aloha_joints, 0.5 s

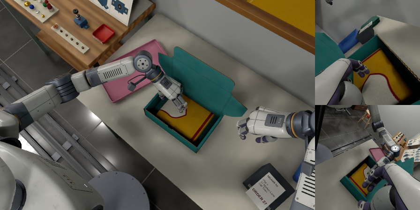R joints 92 65 -74 79 125 -101 -76, 500 -370 1095, 0 0 -100, -17 99 0, 26, tips 15 26 125, 23 67 125, 6 67 126, -10 40 66, -22 39 60. L joints 51 12 -53 73 87 -68 -56, 551 -75 862, -2 -25 -97, 8 96 -25, 87, tips 15 9 123, 23 -94 125, 6 -94 125, -10 -41 65, -21 -40 59. Torso joints 686. Base. Camera 224 -277 1760, 29 26 -92, 56 -83 -6
[0.890, 0.217, -0.920, 1.274, 1.510, -1.179, -0.978, 0.91, 0.015, 0.009, 0.123, 0.023, -0.094, 0.125, 0.006, -0.094, 0.125, -0.010, -0.041, 0.065, -0.021, -0.040, 0.059, 1.600, 1.133, -1.295, 1.382, 2.184, -1.767, -1.331, 0.27, 0.015, 0.026, 0.125, 0.023, 0.067, 0.125, 0.006, 0.067, 0.126, -0.010, 0.040, 0.066, -0.022, 0.039, 0.060, 0.686, 0.000, 0.000, 0.000]

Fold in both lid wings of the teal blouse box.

[0.992, 0.227, -0.909, 1.393, 1.492, -1.270, -0.789, 0.82, 0.015, 0.000, 0.124, 0.023, -0.094, 0.125, 0.007, -0.094, 0.125, -0.010, -0.041, 0.066, -0.021, -0.040, 0.059, 1.600, 1.132, -1.295, 1.381, 2.184, -1.767, -1.331, 0.26, 0.015, 0.026, 0.125, 0.023, 0.066, 0.125, 0.006, 0.067, 0.126, -0.010, 0.040, 0.066, -0.021, 0.039, 0.060, 0.686, 0.000, 0.000, 0.000]
